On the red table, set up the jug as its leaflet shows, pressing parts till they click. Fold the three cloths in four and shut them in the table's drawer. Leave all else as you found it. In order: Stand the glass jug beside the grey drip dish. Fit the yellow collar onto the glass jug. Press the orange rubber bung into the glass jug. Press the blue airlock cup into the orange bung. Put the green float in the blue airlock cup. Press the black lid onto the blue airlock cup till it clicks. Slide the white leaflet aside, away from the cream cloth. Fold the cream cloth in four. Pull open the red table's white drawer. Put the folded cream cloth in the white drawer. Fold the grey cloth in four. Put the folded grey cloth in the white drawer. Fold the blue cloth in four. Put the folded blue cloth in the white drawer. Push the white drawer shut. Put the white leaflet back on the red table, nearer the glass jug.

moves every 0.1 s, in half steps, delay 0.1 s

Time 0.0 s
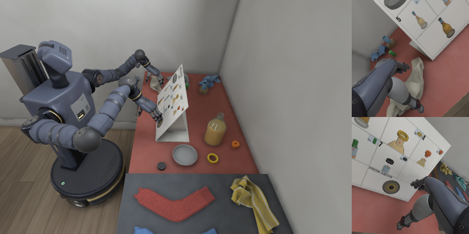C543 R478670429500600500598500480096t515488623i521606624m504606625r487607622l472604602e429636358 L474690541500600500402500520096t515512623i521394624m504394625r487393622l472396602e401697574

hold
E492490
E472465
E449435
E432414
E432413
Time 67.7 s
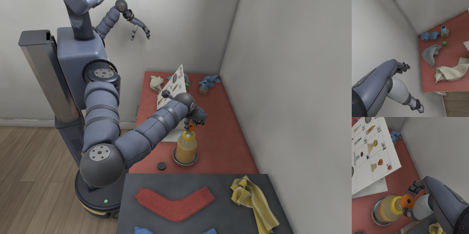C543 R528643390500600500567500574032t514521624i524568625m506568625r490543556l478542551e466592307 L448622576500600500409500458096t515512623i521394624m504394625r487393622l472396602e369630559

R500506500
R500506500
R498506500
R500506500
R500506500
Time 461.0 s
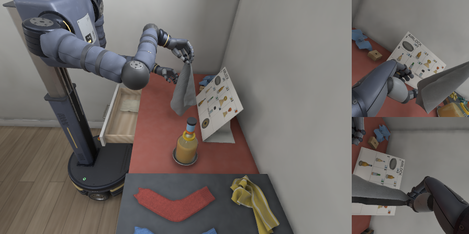C543 R524603462564563455561494579000t514543624i522551626m504548626r487547621l473549609e472581384 L507654498541522412409500458030t515476624i521431625m504431625r487431622l472429609e387644543

R506498495512520516500 L493504489499496502500
R506500494510520514500 L493504489499496502500
R504500495510520514500 L495504490500496500500
R504500495512520514500e503496511 L494504492500496500500e490500491
R506500495512520514500 L493504489502496501500e490500493
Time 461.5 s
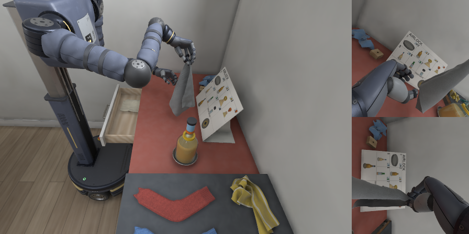C543 R524604461545576453575496566000t514543624i522551626m504548626r487547621l473549609e473582388 L506655496545523413411499454030t515476624i521431625m504431625r487431622l472429609e384646537

R506500494511522512500 L491504489502494501500e489500488
R504500493511522512500 L493504489
R504500493512522510500 L493504489500496500500
R506500495512522510500 L493504489502496501500e489502480
R504500495512524510500 L493504489502494501500e488500484
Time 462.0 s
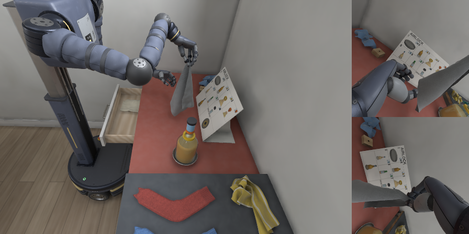C543 R525604459527585455587499549000t514543624i522551626m504548626r487547621l473549609e474582392 L504657493548524416413499450030t515476624i521431625m504431625r487431622l472429609e381646534

R504500495510524507500 L493504489500494500500e489500480
R503500497509524505500e503490511 L493504489500496500500e489502474
R503500497509526505500e506476508 L493502489500496500500
R504500495508526502500e506470506 L495502490500496500500
R502500494508526502500e505470504 L494504492500496500500
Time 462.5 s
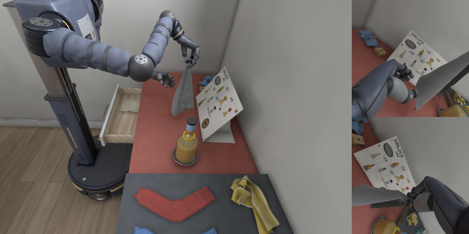C543 R525605458511590459596501527000t515543624i522551626m504548626r487547621l473549609e475580395 L502657490552524418416499446030t515476624i521431625m504431625r487431622l472429609e378646528

R501500496508526502500e505472506 L492504491502496501500
R503498497508526500500e504476507 L493504489502496501500
R501500496506526500500e503478509 L495504490500496500500
R501502496506526500500e503474509 L495504490500496500500
R502500499504526499500e504470514 L494504492500496500500
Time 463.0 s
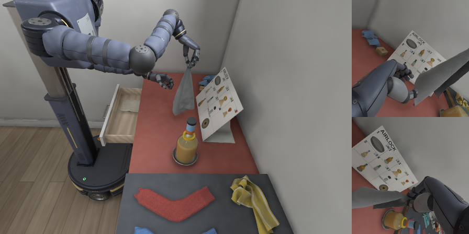C543 R525605457501593463600500503000t515543624i522551626m504548626r487547621l473549609e476573397 L501659488555525420418500443030t515476624i521431625m504431625r487431622l472429609e375645521

R501500498504526499500e503470511 L494502492500496500500
R501500498505526497500e502474509 L494502492
R501498496505526497500e501474511 L496500493502498501500e495496494
R501500498504524499500e500476513 L495502494502496501500e495498496
R501500498504524499500e500474513 L495502494500496500500
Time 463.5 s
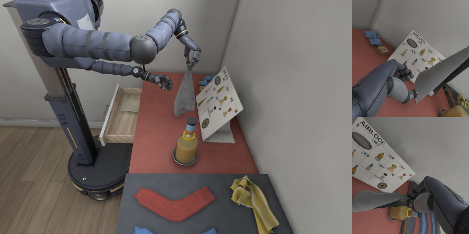C543 R526605456494595469598499479000t515543624i522551626m504548626r487547621l473549609e477566400 L500659486557526422420500441030t515476624i521431625m504431625r487431622l472429609e373645517

R501502498505524497500e500476513 L495504494
R501498498503522497500e500472515
R499500498502522499500e498474512
R501500498504520499500e500478515
R501500498504520499500e498478512
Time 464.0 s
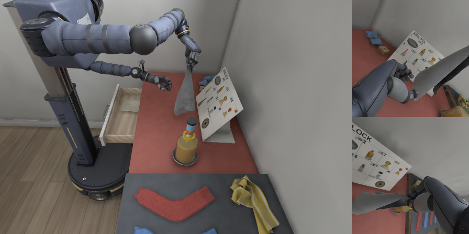C543 R525606456489596474591499458000t515543624i522551626m504548626r487547621l473549609e477559404 L499660485558526423420500440030t515476624i521431625m504431625r487431622l472429609e372644516

R501500498504518499500
R501498498502518499500e498486512
R499500498502516499500
R501498498504514499500e500488508
R501500498
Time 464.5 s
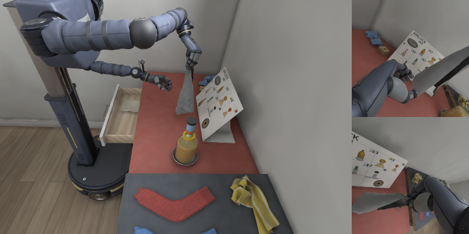C543 R525606456486597479583500444000t515543624i522551626m504548626r487547621l473549609e477555407 L499660485558526423420500440030t515476624i521431625m504431625r487431622l472429609e372645516

R500500500500504500500
hold
R500500500500500500500
hold
hold
hold
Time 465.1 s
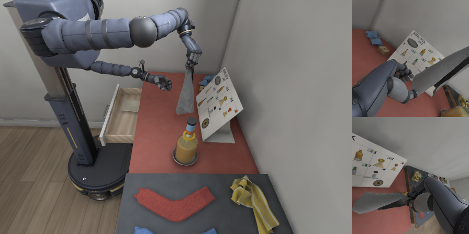C543 R526606456486597480581500442000t515543624i522551626m504548626r487547621l473549609e476554407 L499660485558526423420500440030t515476624i521431625m504431625r487431622l472429609e372645516

hold
hold
hold
hold
hold
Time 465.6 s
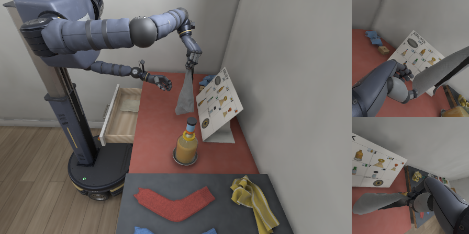C543 R526606456486597480581500442000t515543624i522551626m504548626r487547621l473549609e476554407 L499660485558526423420500440030t515476624i521431625m504431625r487431622l472429609e372645516

hold
hold
hold
hold
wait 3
Le502502515
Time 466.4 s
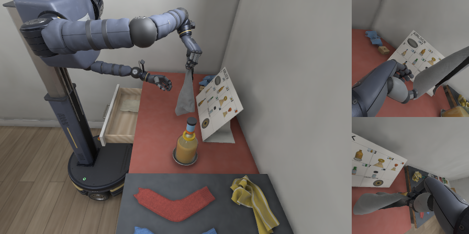C543 R526606456486597480581500442000t515543624i522551626m504548626r487547621l473549609e476554407 L499660485558526423420500440030t515476624i521431625m504431625r487431622l472429609e372645516

Le503502530
Le505502537
Le506500535
Le507500533
Le507500531
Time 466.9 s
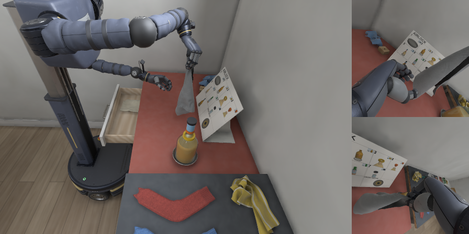C543 R526606456486597480581500442000t515543624i522551626m504548626r487547621l473549609e476554407 L499660485558526423420500440030t515476624i521431625m504431625r487431622l472429609e373645523

Le507500531
Le509500532
Le510500530
Le509498532
Le513498533
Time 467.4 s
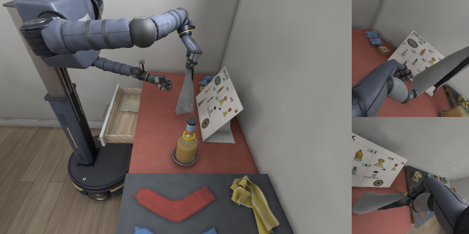C543 R526606456486597480581500442000t515543624i522551626m504548626r487547621l473549609e477554407 L499660485558526423420500440030t515476624i521431625m504431625r487431622l472429609e375645531

Le514496536
Le517496541
Le522494544
Le527492550
Le533488556
